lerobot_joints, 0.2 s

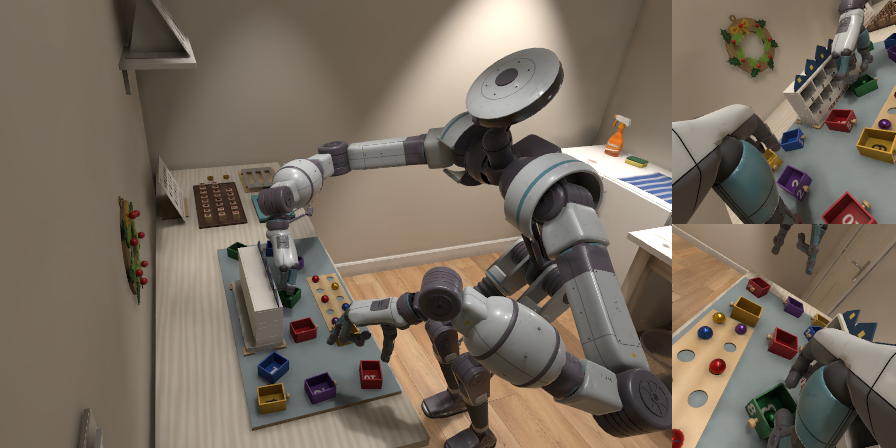R joints 100 40 -73 97 94 -62 -32, 733 -35 65, 0 2 -100, 14 99 2, 18, tips 24 32 133, 25 85 135, 9 55 92. L joints 49 60 -6 124 68 -71 6, 652 326 153, 13 -8 -99, -86 49 -15, 71, tips 21 4 153, 21 -123 155, 8 -54 93. Torso joints 386. Base. Camera 973 1013 909, -29 -81 -51, -95 31 5
{"right_j1.pos": 99.8, "right_j2.pos": 39.9, "right_j3.pos": -72.9, "right_j4.pos": 96.6, "right_j5.pos": 94.0, "right_j6.pos": -61.6, "right_j7.pos": -32.4, "right_grip.pos": 15, "right_thumb_x.pos": 23.9, "right_thumb_y.pos": 31.6, "right_thumb_z.pos": 133.5, "right_index_x.pos": 25.3, "right_index_y.pos": 84.9, "right_index_z.pos": 135.4, "right_middle_x.pos": 8.7, "right_middle_y.pos": 54.7, "right_middle_z.pos": 92.4, "left_j1.pos": 48.7, "left_j2.pos": 60.2, "left_j3.pos": -6.0, "left_j4.pos": 123.7, "left_j5.pos": 67.9, "left_j6.pos": -70.8, "left_j7.pos": 5.6, "left_grip.pos": 60, "left_thumb_x.pos": 21.4, "left_thumb_y.pos": 3.5, "left_thumb_z.pos": 153.3, "left_index_x.pos": 21.3, "left_index_y.pos": -122.6, "left_index_z.pos": 154.6, "left_middle_x.pos": 8.2, "left_middle_y.pos": -53.9, "left_middle_z.pos": 92.6, "t1.pos": 385.9, "forward.pos": 0.0, "left.pos": 0.0, "turn_left.pos": 0.0}

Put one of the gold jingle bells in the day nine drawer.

{"right_j1.pos": 101.3, "right_j2.pos": 46.0, "right_j3.pos": -72.0, "right_j4.pos": 102.3, "right_j5.pos": 93.4, "right_j6.pos": -60.0, "right_j7.pos": -25.4, "right_grip.pos": 15, "right_thumb_x.pos": 23.9, "right_thumb_y.pos": 31.8, "right_thumb_z.pos": 133.4, "right_index_x.pos": 25.9, "right_index_y.pos": 84.6, "right_index_z.pos": 134.7, "right_middle_x.pos": 8.7, "right_middle_y.pos": 54.7, "right_middle_z.pos": 92.5, "left_j1.pos": 49.6, "left_j2.pos": 59.6, "left_j3.pos": -7.1, "left_j4.pos": 124.4, "left_j5.pos": 67.5, "left_j6.pos": -71.5, "left_j7.pos": 6.4, "left_grip.pos": 48, "left_thumb_x.pos": 21.4, "left_thumb_y.pos": -7.5, "left_thumb_z.pos": 153.3, "left_index_x.pos": 21.3, "left_index_y.pos": -112.6, "left_index_z.pos": 154.6, "left_middle_x.pos": 8.2, "left_middle_y.pos": -53.9, "left_middle_z.pos": 92.5, "t1.pos": 385.7, "forward.pos": 0.1, "left.pos": -0.2, "turn_left.pos": 0.0}
